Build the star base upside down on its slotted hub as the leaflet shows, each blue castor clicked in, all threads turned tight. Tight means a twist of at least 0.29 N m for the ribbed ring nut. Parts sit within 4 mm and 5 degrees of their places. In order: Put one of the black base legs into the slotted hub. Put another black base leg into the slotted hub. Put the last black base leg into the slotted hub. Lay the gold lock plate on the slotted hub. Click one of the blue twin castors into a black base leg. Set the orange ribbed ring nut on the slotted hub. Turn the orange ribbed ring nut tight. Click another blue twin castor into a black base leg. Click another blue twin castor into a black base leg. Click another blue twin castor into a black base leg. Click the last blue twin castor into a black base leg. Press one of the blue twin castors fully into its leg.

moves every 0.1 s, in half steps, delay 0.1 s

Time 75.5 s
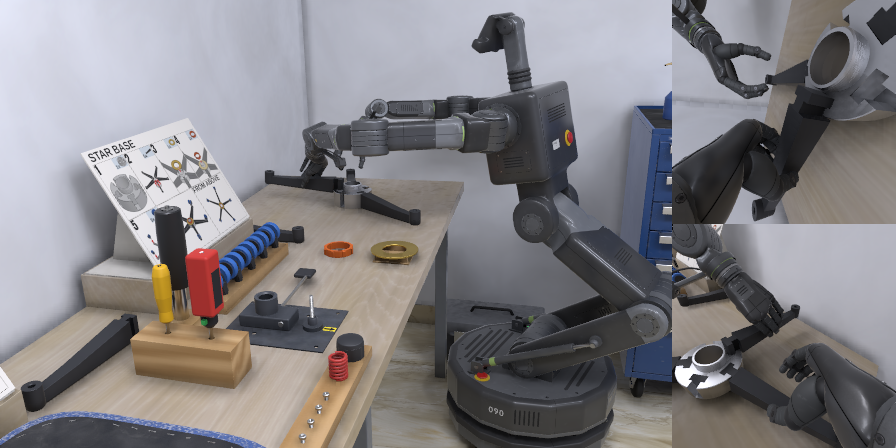C519 R506624778502589454401496487049t515515624i521579626m504579626r488579621l472581610e606587820 L470629750447582522456496410027t518473624i521430625m504433626r488436621l473436609e519575651

L501506501
L503506500
hold
hold
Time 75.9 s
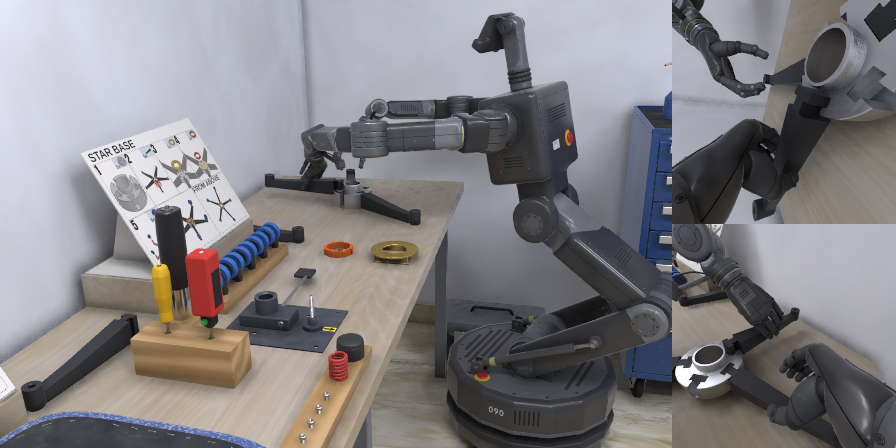C519 R506624778502589454401496487049t515515624i521579626m504579626r488579621l472581610e606587820 L470631750449583522456497410027t518473624i521430625m504433626r488436621l473436609e518577652

hold
hold
hold
L503500500
L503506500500500503500
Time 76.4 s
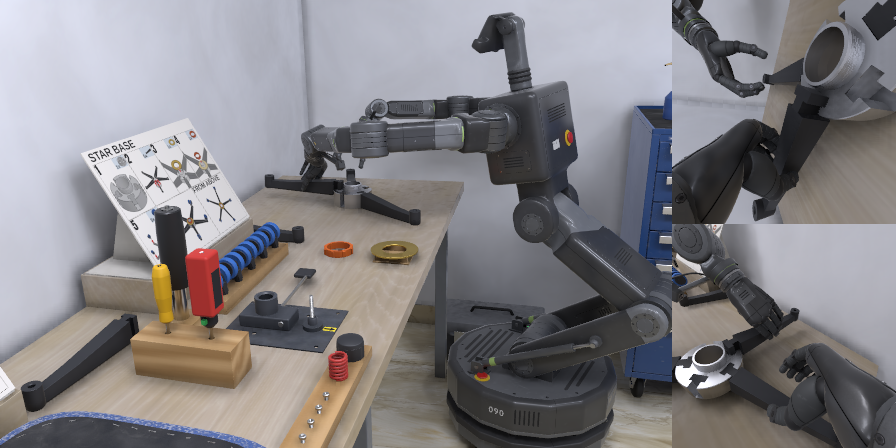C519 R506624778502589454401496487049t515515624i521579626m504579626r488579621l472581610e606587820 L470632750448583522456497410027t518473624i521430625m504433626r488436621l473436609e518577651

L506510500
L507510501
L506512500
L503512500
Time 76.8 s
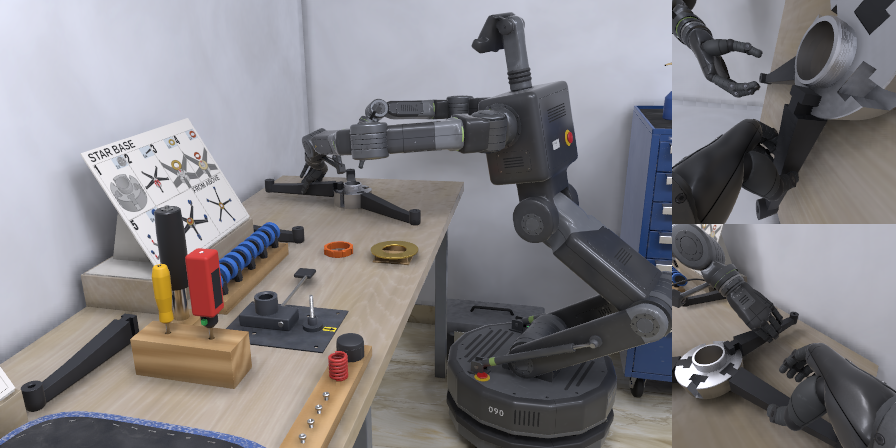C519 R506624778502589454401496487049t515515624i521579626m504579626r488579621l472581610e606587820 L470635750448582522456496410027t518473624i520430625m504433626r488436621l473436609e518578651

L503510500
L506510500500500500500
L506510500499500499500
L503510500
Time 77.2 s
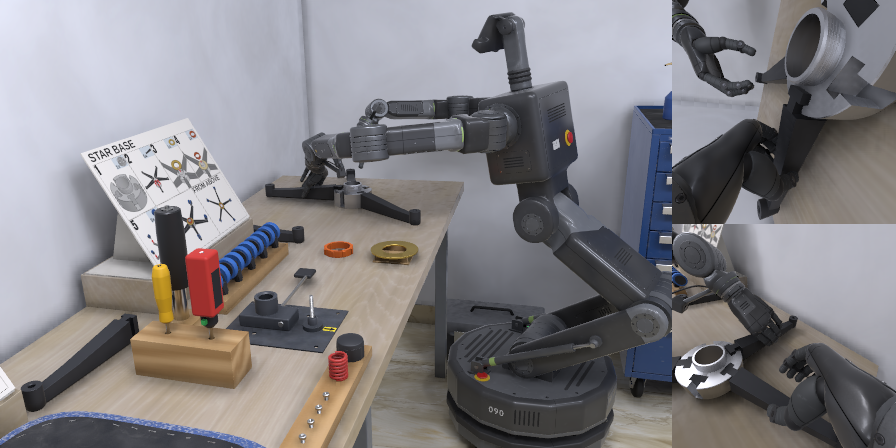C519 R506624778502589454401496487049t515515624i521579626m504579626r488579621l472581610e606587820 L470638750448582522456496410027t518473624i520430625m504433626r488436621l473436609e518579652

L501510501497500494500
L501508501498500490500
hold
hold
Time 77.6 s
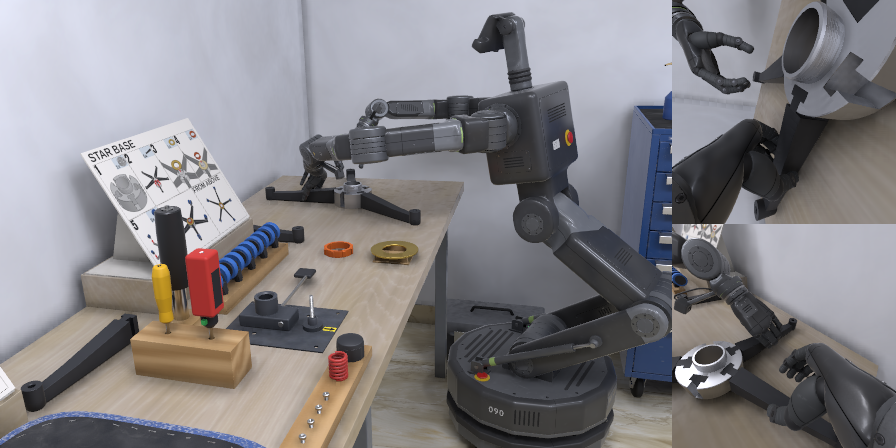C519 R507624778502589454401496487049t515515624i521579626m504579626r488579621l472581610e606587820 L470640750452585521456497410027t517473624i520430625m504433626r488436621l473436609e518581654

hold
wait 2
R503496508500508500500 L503502500t500484495i500507498m500506498r500502500
R505494515500518500500 Lt500499500i500501500m500501500r500501500
R505492524499526501500e518482519 Lt500501500i500499500m500499500r500499500l500499500
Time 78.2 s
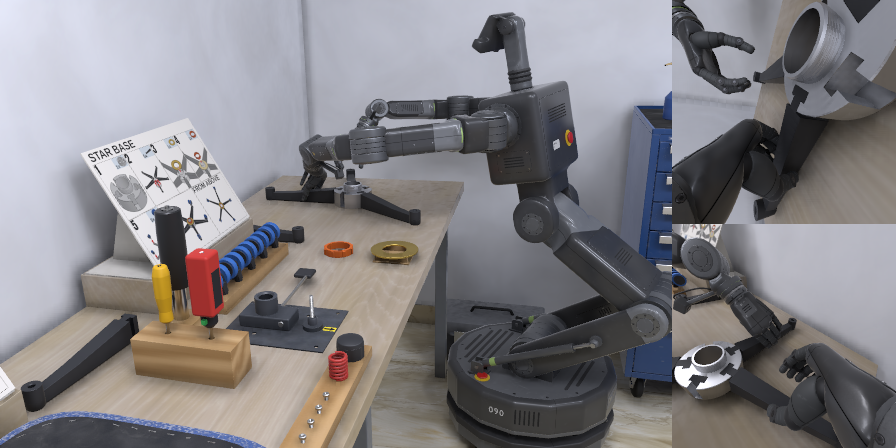C519 R507624779501589454401496489049t515515624i521579626m504579626r488579621l472581610e607587821 L470640750452585521456497410027t517474624i520430625m504433626r488436621l473436609e518581654

R505494527500530500500e520476519 L503496500t500501500i500498500m500498500r500498500l500498500
R504494531499534499500e519472518 L501476499t500501500i500498500m500497500r500497500l500497500
R505492532499536499500e517474516 L501450499t500502500i500497500m500497500r500497500l500496500
R507490534500536500500e517472516 L503422494499496499500t499509500i500492500m500492500r500490500l500487500
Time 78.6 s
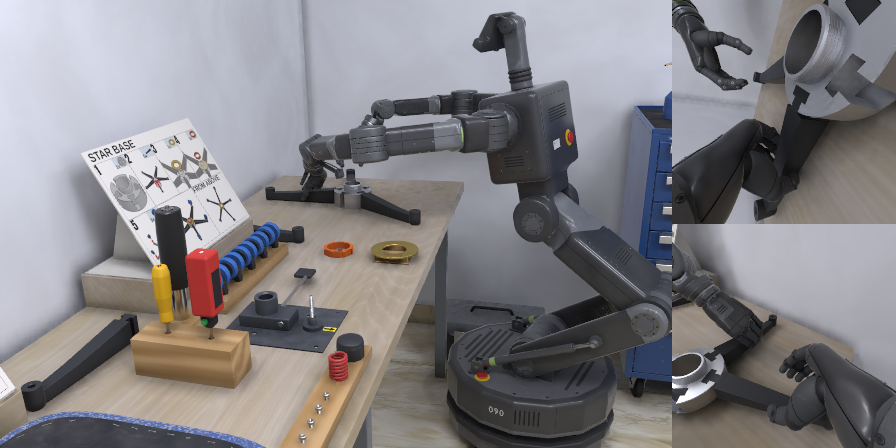C519 R507623785492589455401497511049t515515624i521579626m504579626r488579621l472581610e611582825 L470639750452585521456497410032t517476624i520427625m504431626r488434621l473434609e518580654

R507490534500538500500 L502408486497490494500t498509500i500492500m500491499r500488500l500486500e505458489
R505492532500538500500 L498408468497482489500i500496500l500490500e508454483
R504492534499538499500 L494412448495474485500l500496500
R505494532499538499500 L492418438494468480500i500502500
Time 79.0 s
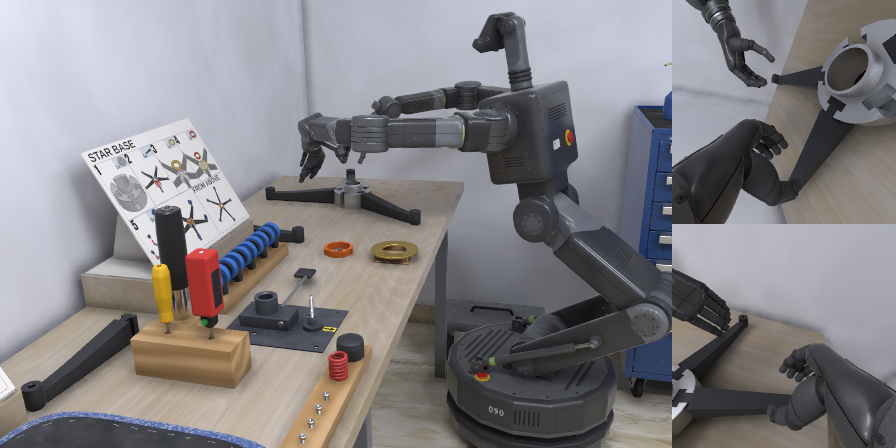C519 R507622792480589458407497537049t515515624i521579626m504579626r488579621l472581610e615576828 L470622747455588517462498408049t516485624i520420625m504422625r488422621l472420609e519572651

R505494532500538500500 L495424438495466479500
R504492534500538500500 L495428441495466479500
R504494534499538499500 L492426438497468480500
R502492532499538499500e497488494 L492424438498468479500m500501500e511470483
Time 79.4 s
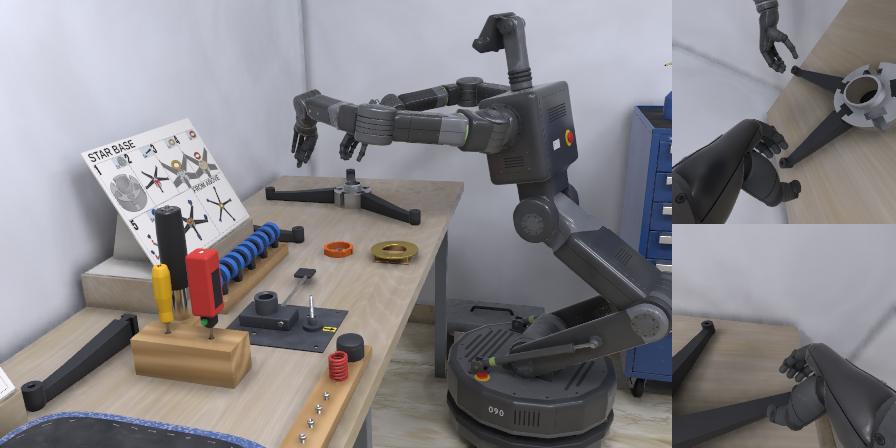C519 R507621799470589465421497561049t515515624i521579626m504579626r488579621l472581610e616573829 L468606733466594503485498401050t515486624i520421625m504421625r488421621l472419609e522565644

R504492531500538500500e491486492 L494426437499468477500e512470484
R504490531500538500500e490490490 L495426438501468479500
R504494531500536500500e488496489 L495432441502468480500
R502494532500536500500e487494488 L496436446502472483500
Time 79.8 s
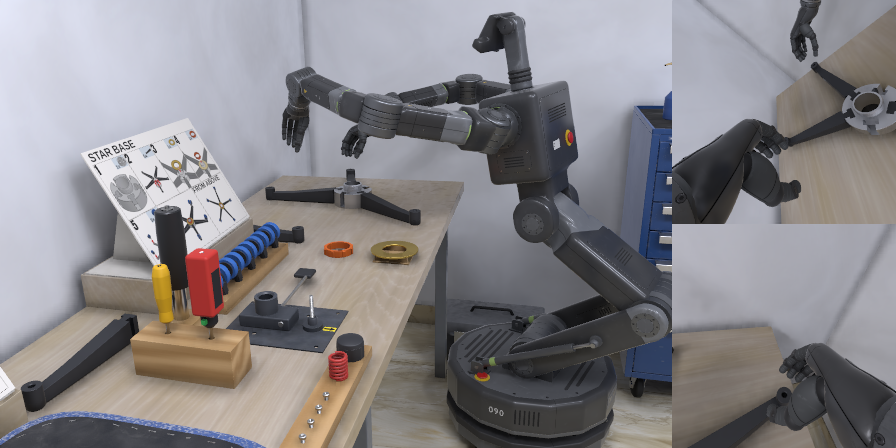C519 R507619806461589474441498581049t515515624i521579626m504579626r488579621l472581610e615571828 L467592719481598497508498400049t515486624i520422625m504421625r488421621l472419609e525560640

R505494532499538499500 L496444452502476486500
R505494532499538499500 L497454459502480489500
R502490532499538501500 L498458468502482489500
R502492532500538500500 L499470475501486493500
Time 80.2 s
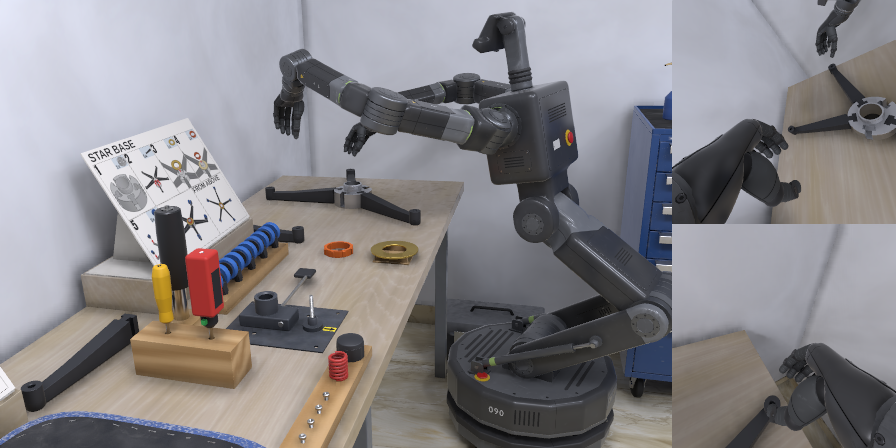C519 R508619813456588484465499594049t515515624i521579626m504579626r488579621l472581610e612570825 L465580709493600497526499403049t515486624i520422625m504421625r488421621l472419609e527557638

R504494531500538500500 L501478484501492496500
R504494531500536500500e477494475 L501488490500496497500
R502494530500534500500
R502492527500532500500 L504496501
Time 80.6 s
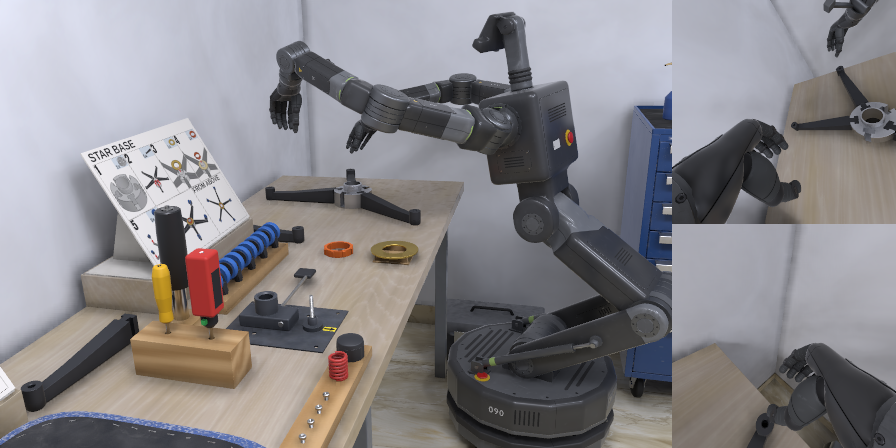C519 R508618821453588497492500600049t515515624i521579626m504579626r488579621l472581610e608569822 L465576704498600497533498405049t515486624i520422625m504421625r488421621l472419609e527556638

R504496523499528501500
R502494518499524501500
R502494516500520500500
R503496511500514500500
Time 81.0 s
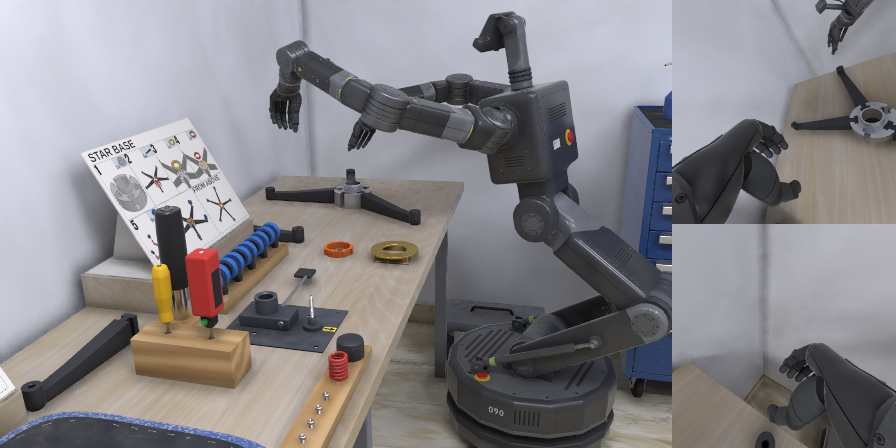C519 R508617826453588506513500599049t515515624i521579626m504579626r488579621l472581610e604569818 L465576705498600497533498406049t515486624i520422625m504421625r488421621l472419609e527555638

R503496508500510500500
R502498507
R501498501
hold
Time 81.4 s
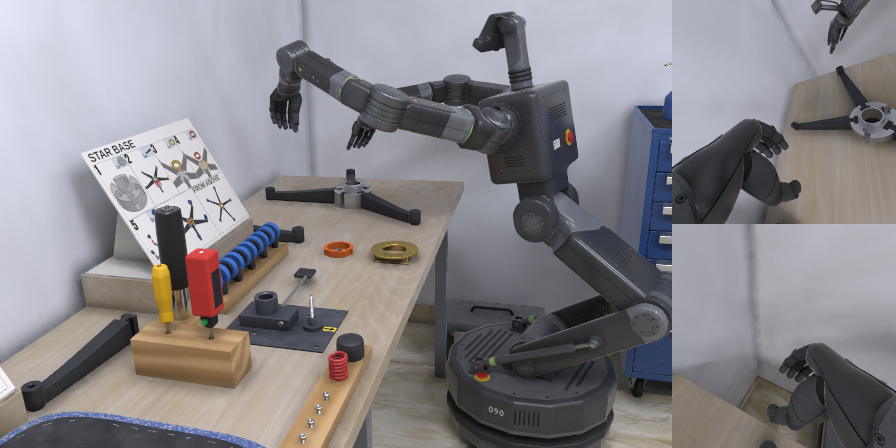C519 R508616828454588509521500598049t515515624i521579626m504579626r488579621l472581610e602570815 L465576705498600497533498405049t515486624i520422625m504421625r488421621l472419609e527555638

hold
B500501500
B499505500
B497510500
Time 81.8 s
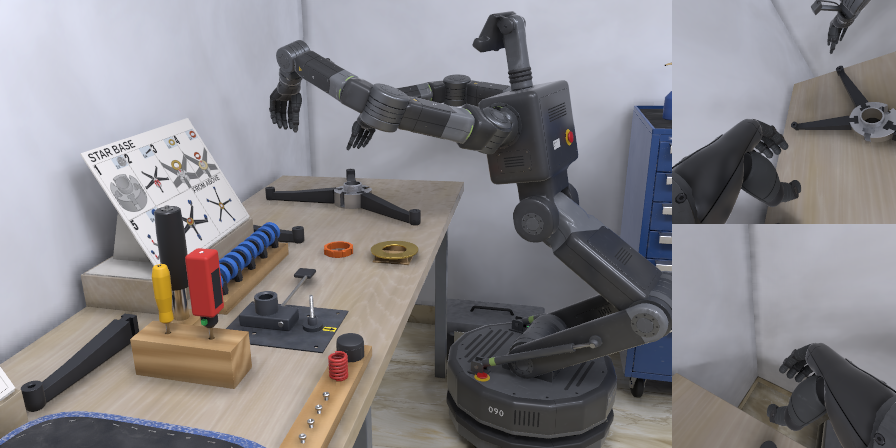C519 R508617828454588509521500598049t515515624i521579626m504579626r488579621l472581610e602570815 L465576704498600497533498405049t515486624i520422625m504421625r488421621l472419609e527555638

B495516500
B493521499
B491526499
B490531499
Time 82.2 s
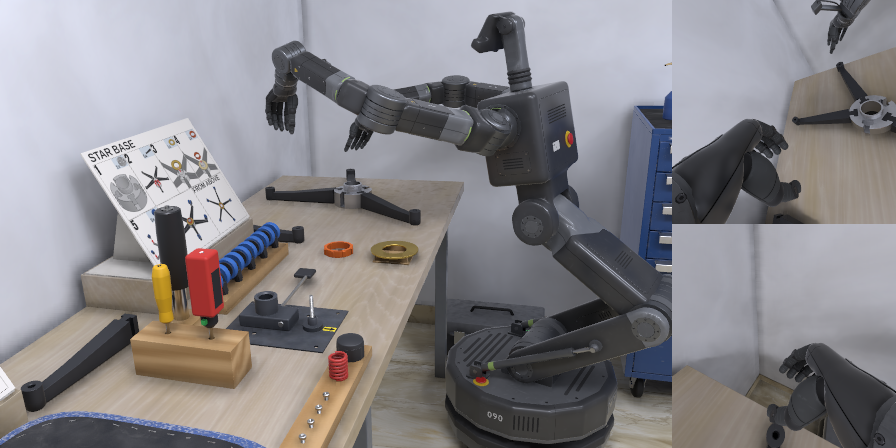C519 R505616821454588510521500598049t515515624i521579626m504579626r488579621l472581610e600570809 L462576697498600497532498405049t515486624i520422625m504421625r488421621l472419609e525555632

B489536500
B488539500
B486544499
B485547499
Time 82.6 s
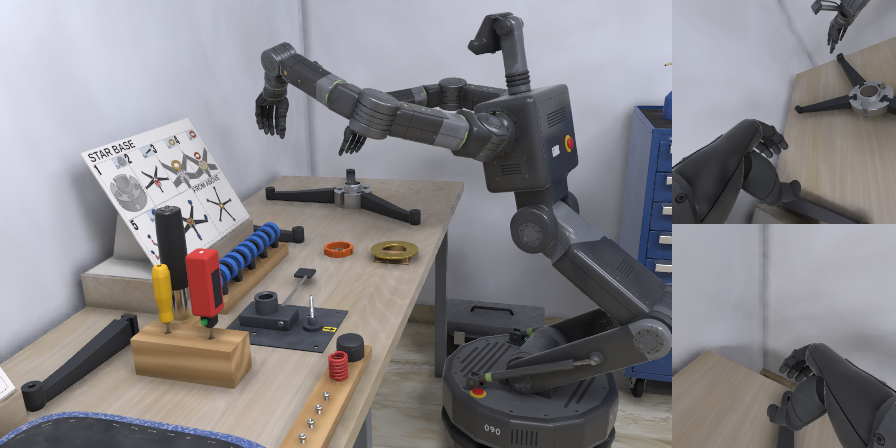C519 R500617805454588510521500598049t515515624i521579626m504579626r488579621l472581610e595570794 L456576681498600497532498405049t515486624i520422625m504421625r488421621l472419609e520555617

B484551499
B483554499
B482558499
B481559499
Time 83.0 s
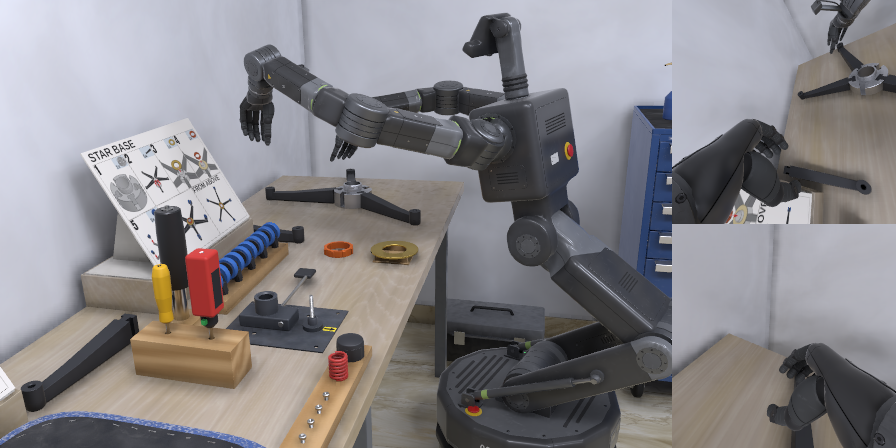C519 R492616783454588510521500598049t515515624i521579626m504579626r488579621l472581610e588570772 L449576659498600497532498405049t515486624i520422625m504421625r488421621l472419609e512555595

B481560499
B480563498
B480564498
B480565499
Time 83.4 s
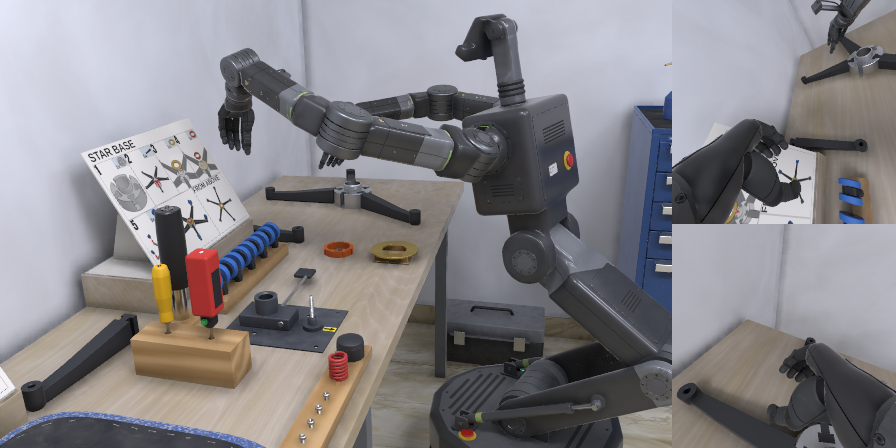C519 R483617757454588510522500598049t515515624i521579626m504579626r488579621l472581610e579570746 L439576634498600497532498405049t515486624i520422625m504421625r488421621l472419609e502555570

B480564499
B480563499
B480562499
B481561499
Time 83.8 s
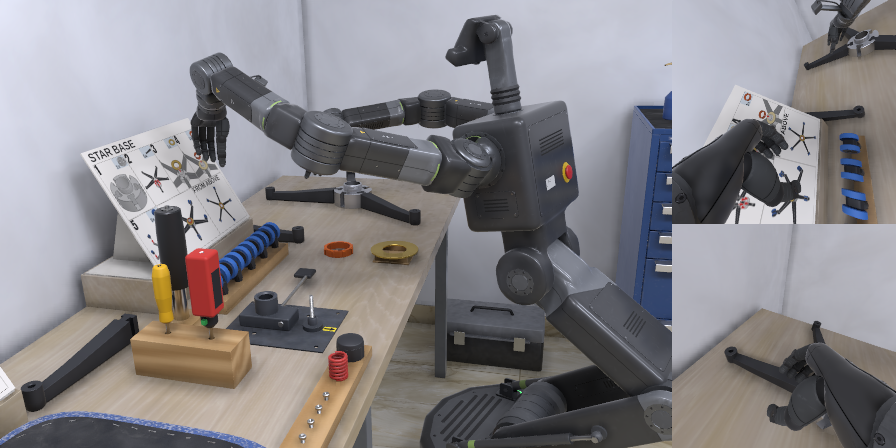C519 R473616729454588510522500598049t515515624i521579626m504579626r488579621l472581610e569570718 L429576606498600497531498405049t515486624i520422625m504421625r488421621l472419609e492555542

B481561498
B482558499
B482555499
B483553499
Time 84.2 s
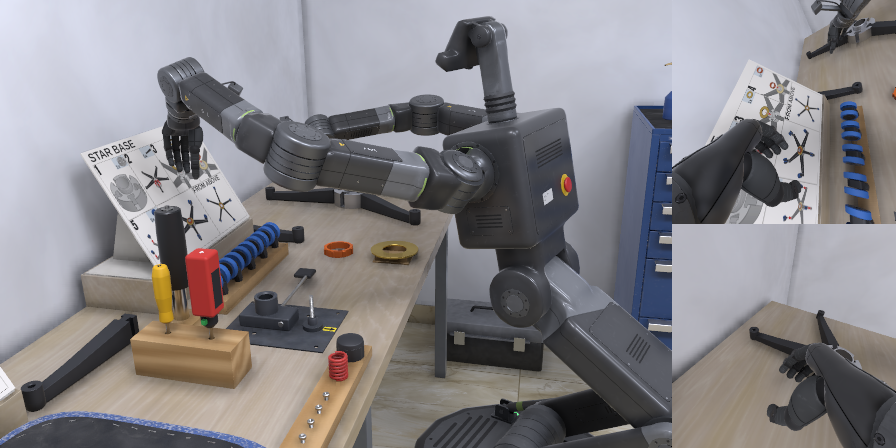C519 R464616704454588510522500597049t515515624i521579626m504579626r488579621l472581610e560570693 L419576581498600497531498405049t515486624i520422625m504421625r488421621l472419609e482555516

B485549499
B486546499
B487542499
B488538499
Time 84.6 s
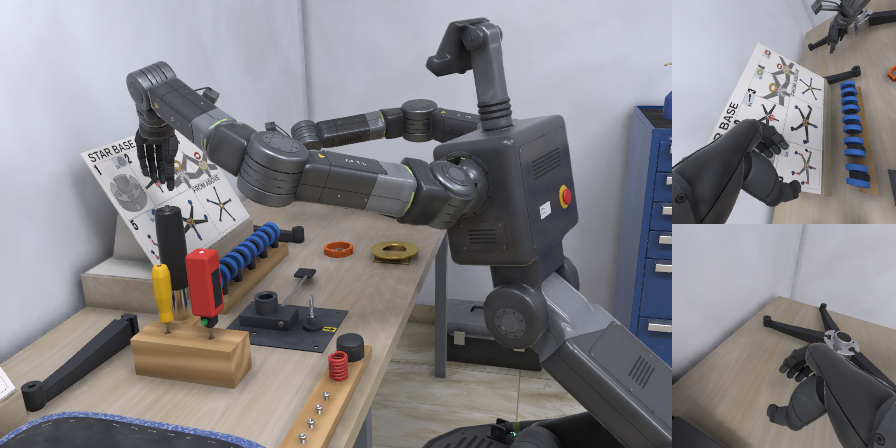C519 R457616683454588511523500597049t515515624i521579626m504579626r488579621l472581610e552570671 L412576561498600497531498405049t515486624i520422625m504421625r488421621l472419609e474555495

B489534499
B491529499
B493523500
B494518500
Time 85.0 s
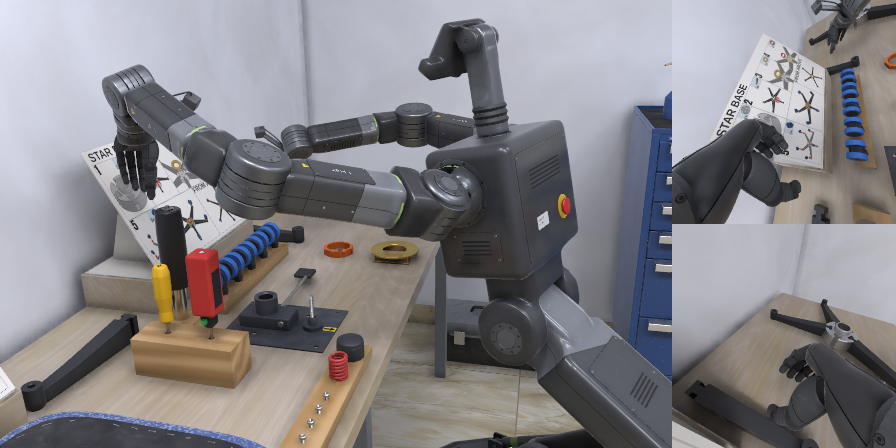C519 R452616670454588511523500597049t515515624i521579626m504579626r488579621l472581610e547570656 L406576547498600497530498405049t515486624i520422625m504421625r488421621l472419609e468555481

B495514500
B497508500
hold
hold
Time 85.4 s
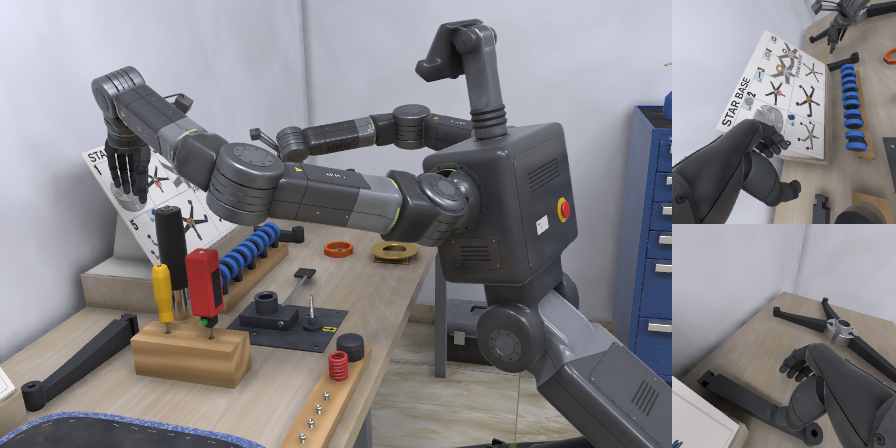C519 R450616665454588511523500597049t515515624i521579626m504579626r488579621l472581610e545570650 L405576542498600497530498405049t515486624i520422625m504421625r488421621l472419609e466555474

R503500500 L503498500
R496504486500498500500 L495508488503494497500
R490512472 L489522474504486493500
R491522474500498500500 L484534464507480490500
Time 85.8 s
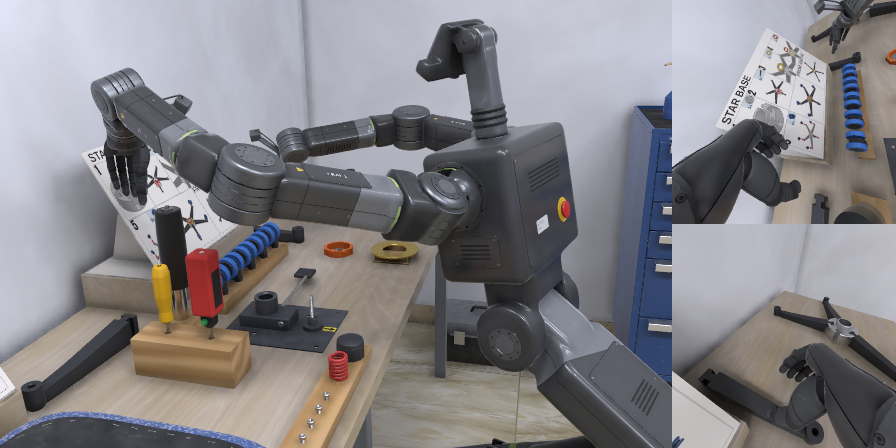C519 R450617663454588510522500597049t515515624i521579626m504579626r488579621l472581610e544570650 L404577541499600498533498406049t515486624i520422625m504421625r488421621l472419609e466556474

R496528486500498500500 L481540459506476487500
R501524496 L478544453509472484500
R503518500 L475548450511470485500
L475552448511470485500
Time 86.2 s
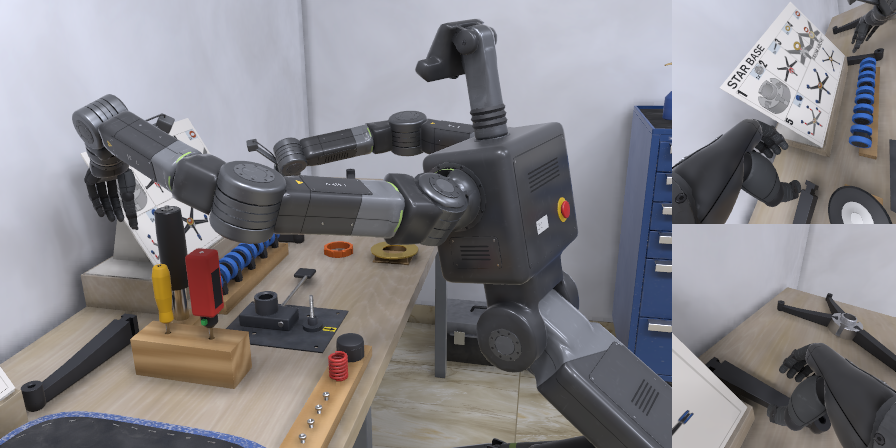C519 R448623661454588510521500598049t515515624i521579626m504579626r488579621l472581610e542573648 L399586532510599504550499413049t515486624i520422625m504421625r488421621l472419609e467561469

R503500500 L476550446511470485500
L474550445512470487500
L476552446514470488500
L476552446515470489500e508520483
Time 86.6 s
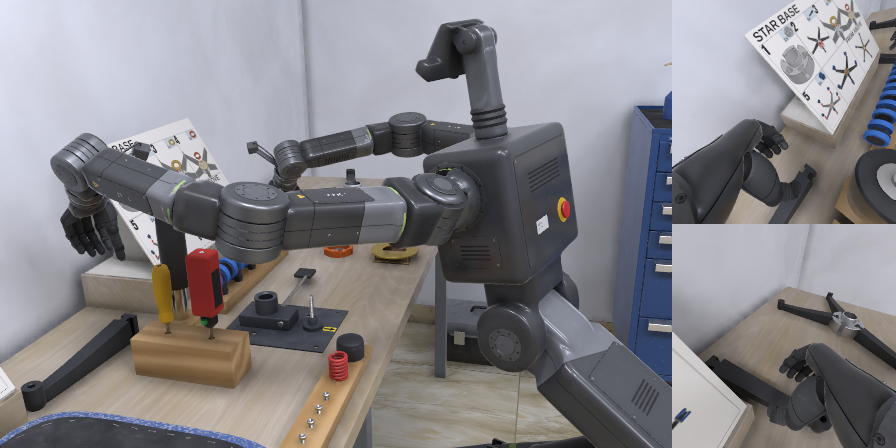C519 R448624660454588510521500598049t515515624i521579626m504579626r488579621l472581610e542574648 L393598521518597516567499426049t515486624i520422625m504421625r488421621l472419609e468567465

L474552445515470489500e506518484
R503498500 L476548449515470489500e507518490
L477550450515470489500e507520490
L481544456514474494500
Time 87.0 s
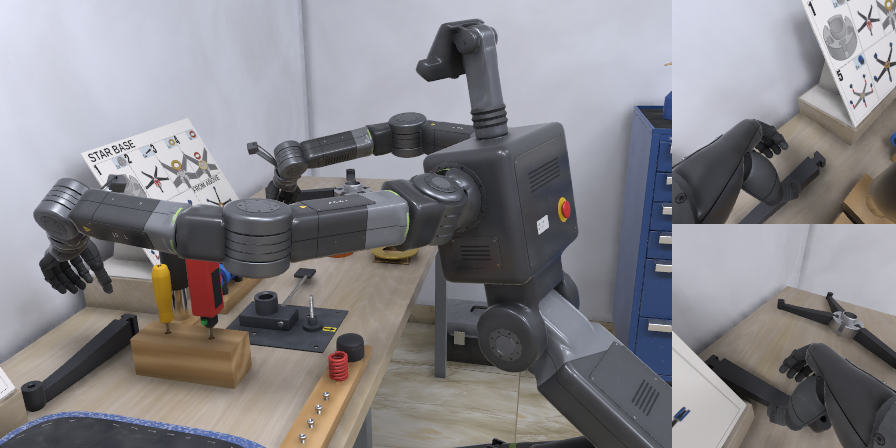C519 R448624660454588510521500598049t515515624i521579626m504579626r488579621l472581610e542574648 L387609510522593531582500443049t515486624i520422625m504421625r488421621l472419609e470571461

L485544460512478495500
L491542471508484497500
L493540481505488497500
L498532490
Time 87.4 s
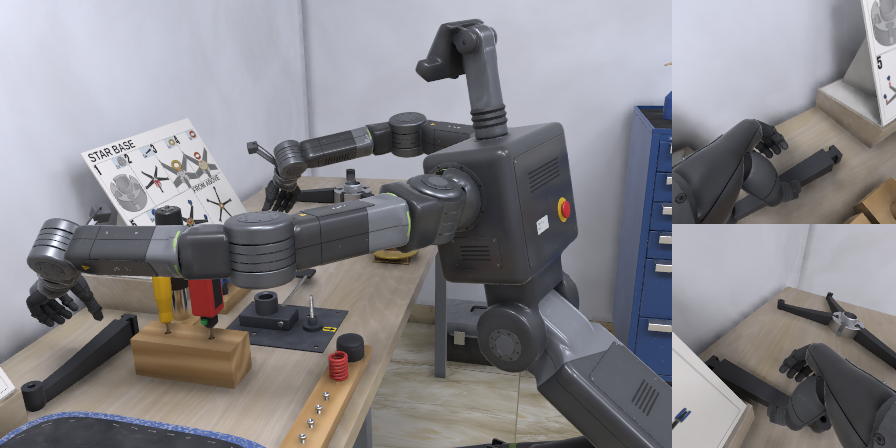C519 R448624660454588510521500598049t515515624i521579626m504579626r488579621l472581610e542574648 L384619503521589541589500455049t515486624i520422625m504421625r488421621l472419609e471575459

L501522499
L504510501
hold
hold
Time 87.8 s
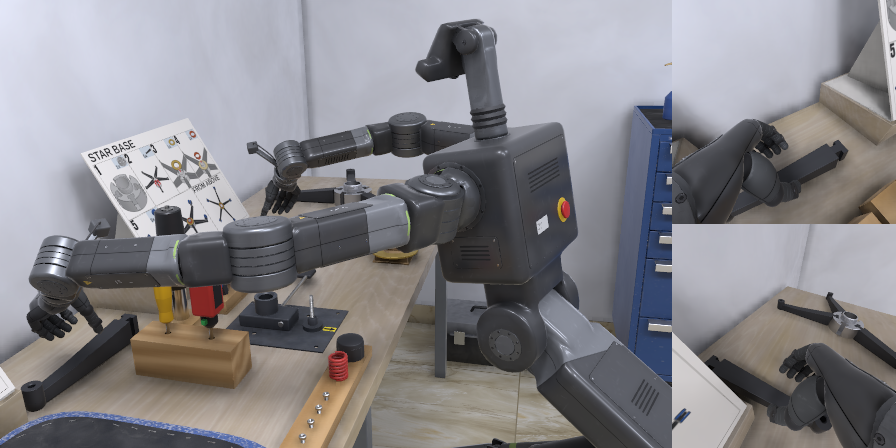C519 R448624661454588510521500598049t515515624i521579626m504579626r488579621l472581610e542574648 L383624503520588542590500456049t515486624i520422625m504421625r488421621l472419609e471576459

hold
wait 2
R503522500 L503522503
R503546503501500501500 L502546504
R503558503e493528493 L500556503
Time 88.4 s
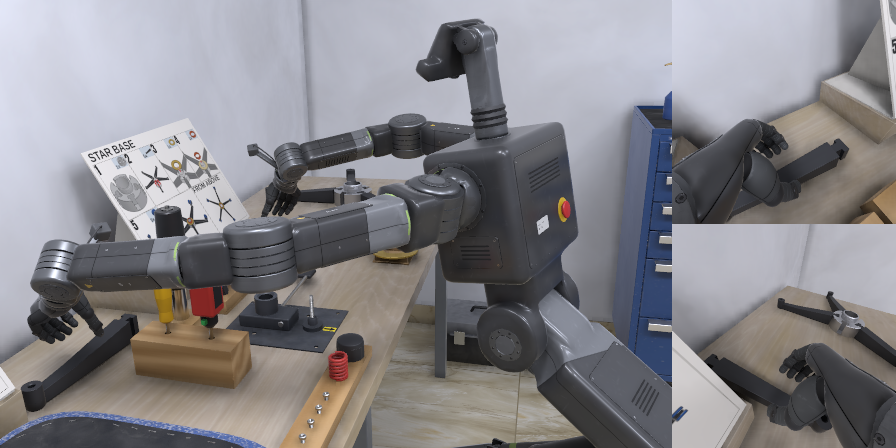C519 R448627661454588510521500598049t515515624i521579626m504579626r488579621l472581610e542575648 L383627503520588542590500457049t515486624i520422625m504421625r488421621l472419609e471577459

R501548501 L500548503501500501500
R503538500 L504536501
R504526501 L506524500
hold
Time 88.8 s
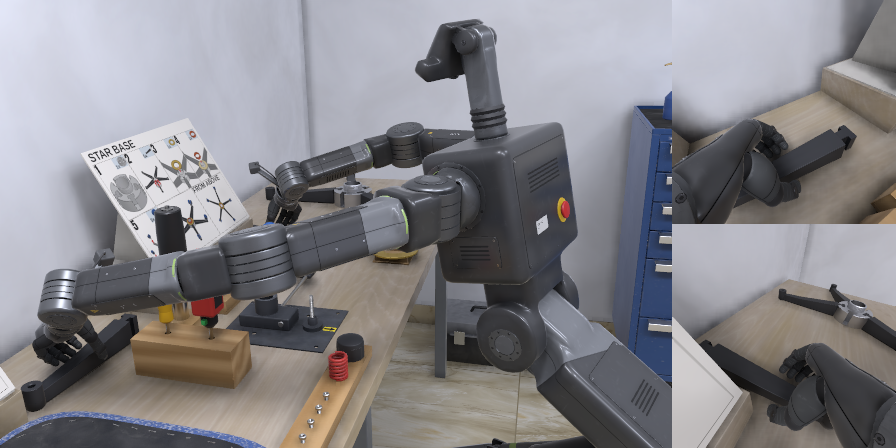C519 R448637661454588510521500598049t515515624i521579626m504579626r488579621l472581610e542581647 L383637503520588542590500456049t515486624i520422625m504421625r488421621l472419609e470580461

R503502500 L503500500500500500500
hold
hold
hold
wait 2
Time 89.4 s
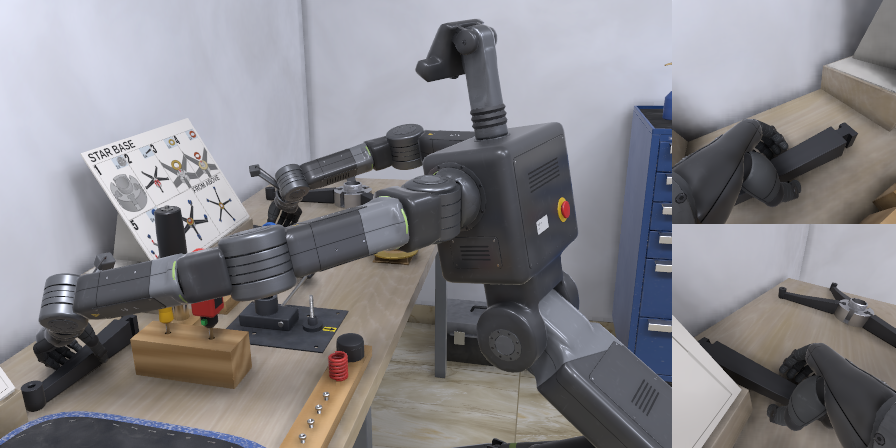C519 R448638661454588510521500598049t515515624i521579626m504579626r488579621l472581610e542582647 L383638503520588543590500456049t515486624i520422625m504421625r488421621l472419609e470581461

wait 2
Rt500505500i500495500m500494500r500495500l500496500 Lt500495500i501505500m500505500r500505500l500505500
hold
Rt500505500i500494500m500494500 Lt500495500i500505500r500505500l500505500
Rt500504500i500494500m500494500r500496500l500496500 Lt500496500i500505500m500504500r500505500l500505500
Rt499504500i500494500m500494500r500496500 Lt499496500i500505500m500504500r500505500l500505500
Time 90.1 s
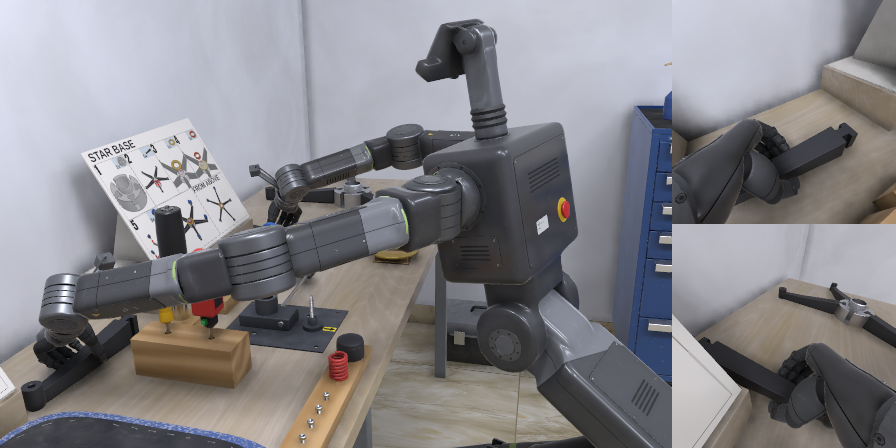C519 R448638661454588510521500598038t516519624i521573626m504572626r488574621l472577610e541582647 L383638503520588543590500456039t516481624i521427625m504426625r488426621l472424609e470581461

Rt499504500i500494500m500494500r500496500l500496500 Lt499496500i500505500m500504500r500505500l500505500
Rt500504500i500497500m500494500r500496500l500496500 Lt500496500i500505500m500504500r500505500l500505500
Rt500504500i499500500m500494500r500496500l500496500 Lt500496500i500501500m500504500r500504500l500505500
Rt500504500m500494500r500496500l500495500 Lt500501500i500499500m500504500r500504500l500505500
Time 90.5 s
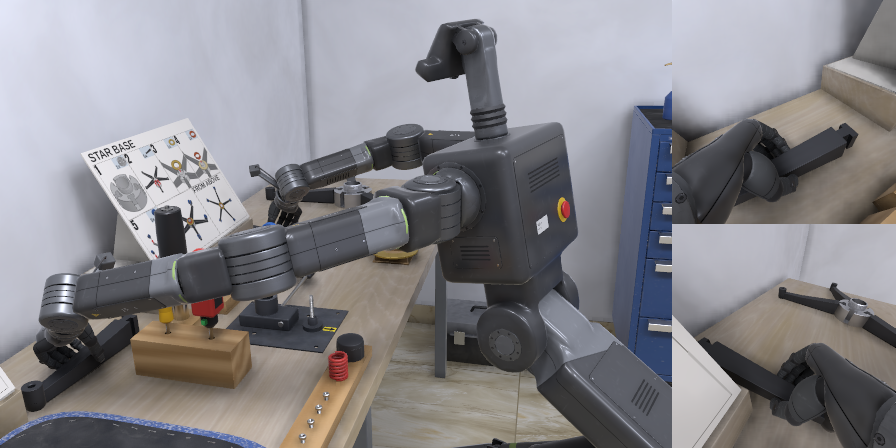C519 R448638661454588510521500598028t515524624i521567626m504565626r488569621l472572610e542582647 L383638503520588543590500456031t515477624i521431626m504431625r488433621l472431609e470581461

Rt501506499i500495499m500497499r500493500l500492500 Lt500499499i500502499m500499500r500504500l500504500
Rt502519495i500488497m500494497r500493500l500491500 Lt501487497i500510498m500502499
Rt503531489i500482494m501491495 Lt503473492i499515496m500505498
Rt503533487i499483494m501490495r500497499 Lt504465487i499518494m501509497r500504499
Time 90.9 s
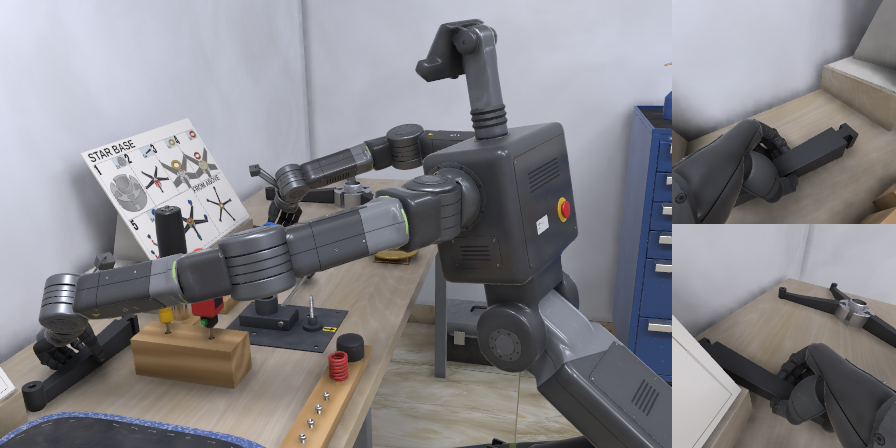C519 R448638661454588510521500598024t515525624i521565625m504564626r488562621l472563610e542582647 L383638503520588543590500456029t515476624i521433625m504433625r488435622l472436609e470581461

Rt503533487i499482494m501489495r500496499l500498500 Li499518494r500505498
Lt503467488i499519494
hold
Ri499481494r500495498
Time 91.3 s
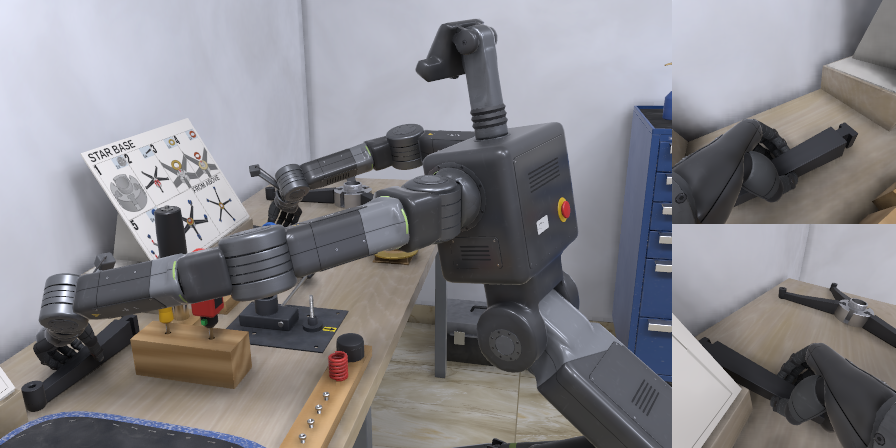C519 R448638661454588510521500598023t516527624i521565625m504564626r488562622l472560610e541582647 L383638503520588543590500456027t515475624i521433625m504433625r487435622l472436609e470581461

hold
hold
Li500515496
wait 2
Lm500508497
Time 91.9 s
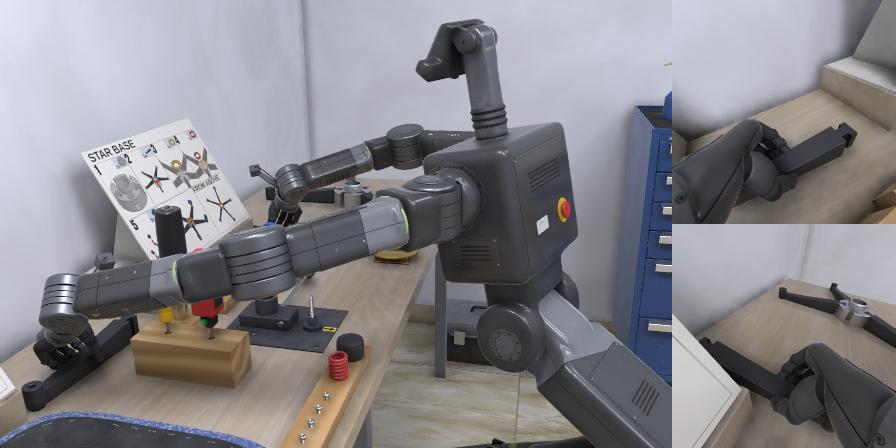C519 R448638661454588510521500598023t515527624i520565626m504564626r487562621l472560610e542582647 L383638503520588543590500456027t515474624i521432626m504433625r487435622l472436609e470581461

Li499516495
hold
hold
hold
hold
Rt502532487i500485495
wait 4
Ri499487496
hold
hold
hold
R503474500 L503480503
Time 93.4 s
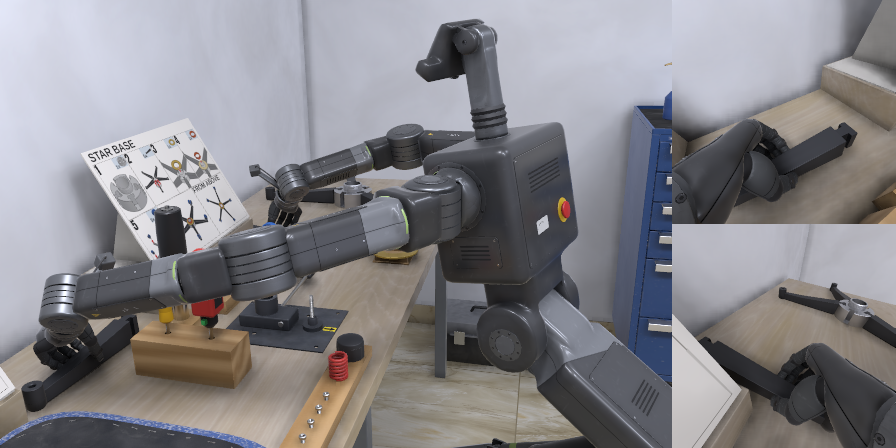C519 R448638661454588510521500598023t516527624i520566626m504564626r487562621l472560610e542582647 L383638503520588543590500456027t515474624i520432626m504433625r487435622l472436609e470581461

R504448501 L504462501
R515426511500498500500 L503446500
R530420524500496500500e529454531 L504442498
R552438547500492500500e554458554 L504446501
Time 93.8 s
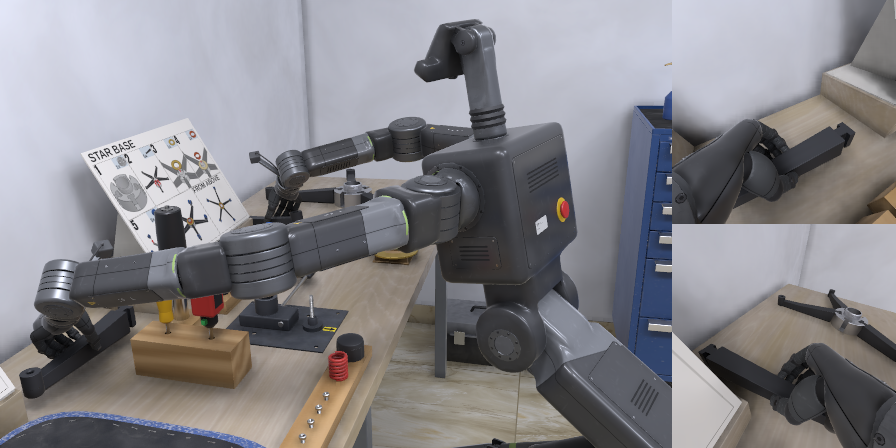C519 R450628662454588510520500598023t516528624i520567626m504564626r487562621l472560610e543577649 L383631503520588542590500456026t516474624i520432626m504433625r487435621l472436609e471579460

R571462564499488499500e575472570 L504454501
R583482578499486499500e589486575 L503466503
R582486576499486499500e591490566 L503474503
R583486575499486499500e594492557
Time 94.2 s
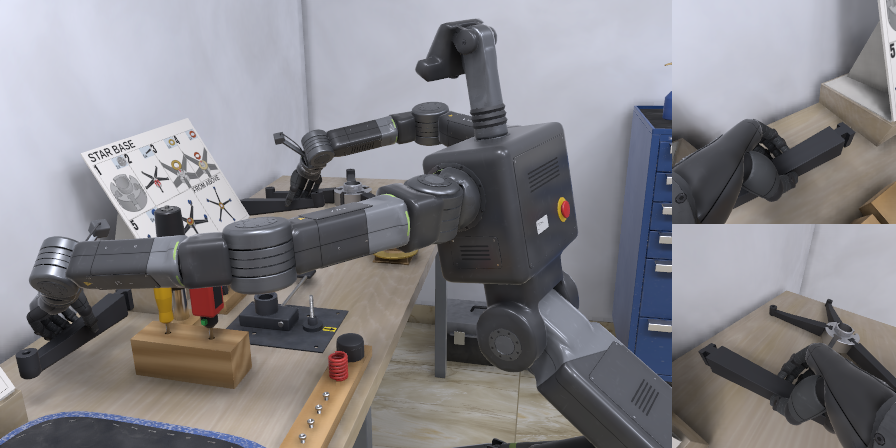C519 R465621675455589506512500599023t517528624i520567626m504564626r487562621l472560610e559571662 L383624503520588542590500456026t516474624i520432626m504433625r487435621l472436609e471577459

R585486576500486497500e598496550
R585486576501486499500e597496542
R583488575500486500500e598500534
R583488575499486499500e596502527
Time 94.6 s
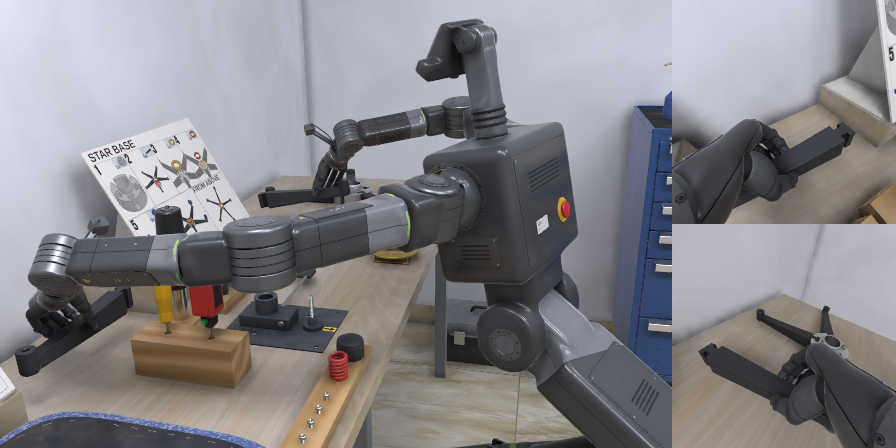C519 R482619691456590501502500600023t517528624i520567626m504564626r487562621l472560610e580569673 L383623503520588542590500456026t516474624i520432626m504433625r487435621l472436609e471577459

R582484576499486499500e593502519
R583488575500486500500e590506514
R583488575500486500500e584508508
R585490576501486499500e581504503
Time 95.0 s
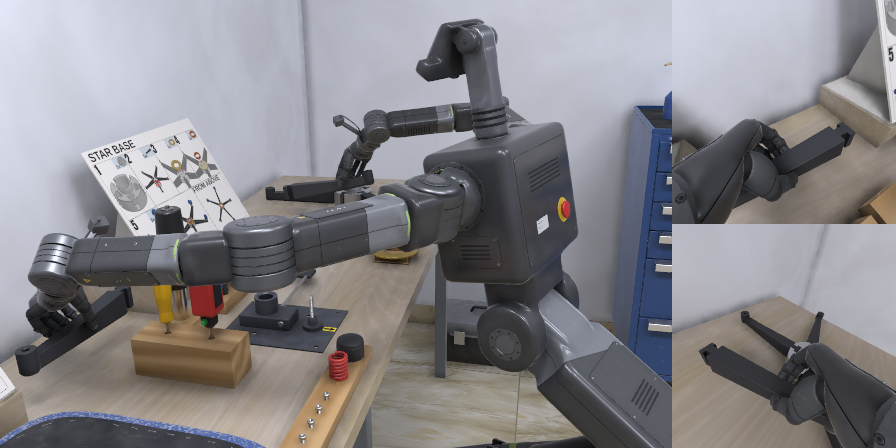C519 R500617706457590496491500600023t517528624i520567626m504564626r487562621l472560610e600570677 L383623503520588543590500456026t516474624i520432626m504433625r487435621l472436609e471577459

R583484578501486499500
R583486575501486499500
R585488576500486500500
R583488578500486500500 L503494500
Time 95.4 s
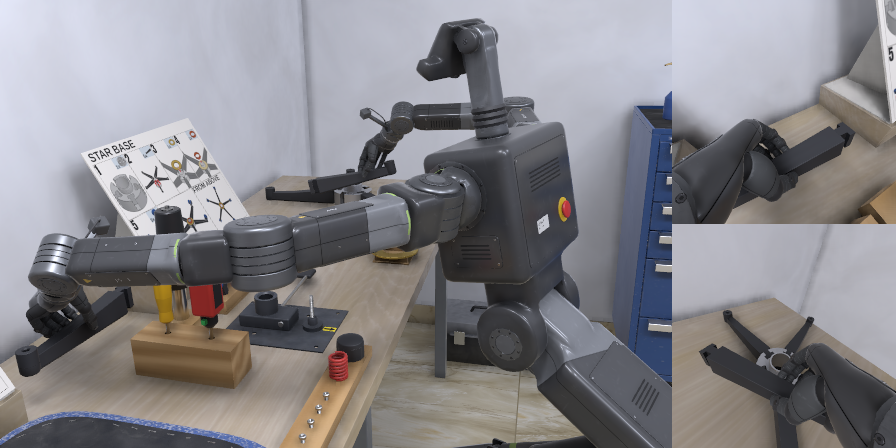C519 R517615721460591492481500598023t517528624i520567626m504564626r487561621l472560610e616571677 L383623503520588543590500456026t516474624i520432626m504433625r487435621l472436609e471577459

R585488576501486499500
R583488575501486499500
R583488575501486499500
R582488574501486499500e513498498
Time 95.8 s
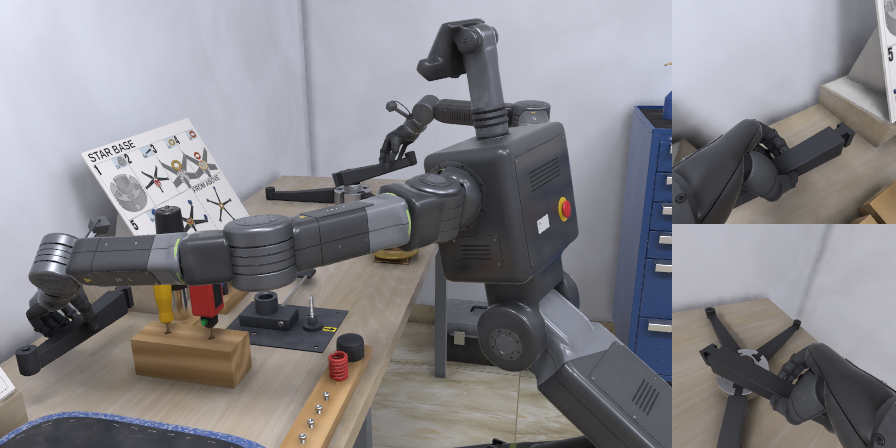C519 R535613737462592488471500596023t517528624i520567626m504564626r487561621l472560610e626574675 L383623503520588542590500456026t516474624i520432626m504433625r487435621l472436609e471577459

R580490572501486499500
R571496564501488499500
R558508552501490499500
R537524533
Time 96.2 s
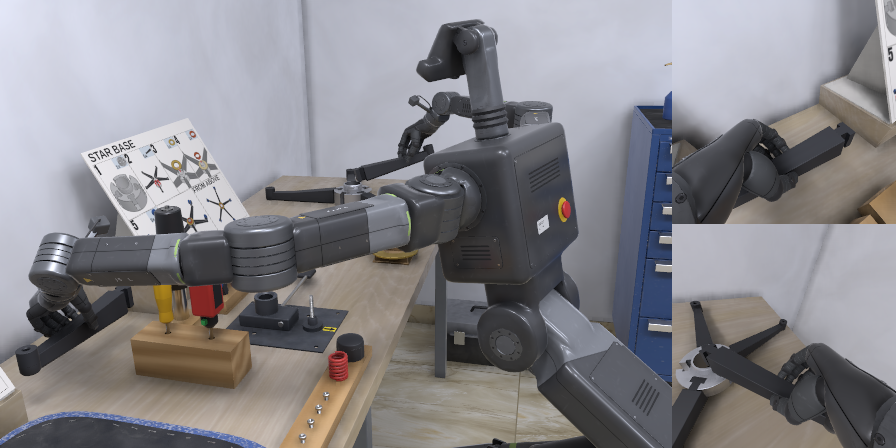C519 R551613751465592485462501592023t517528624i520567626m504564626r487561621l472560610e627574675 L383623503520588542590500456026t516474624i520432626m504433625r487435621l472436609e471577459

R518538513500498500500
R506536503
R503526500
R501510499
